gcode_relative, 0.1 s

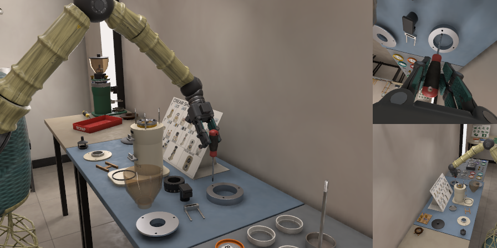R 787 -369 204, -1 -64 -76, 100 -2 1, 32. Base. Camera 152 -1365 594, 45 85 -27, 88 -47 -1

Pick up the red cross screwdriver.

G91 G1 X0.0 Y0.0 Z0.0 A0.0 B0.0 C0.0 S22.3
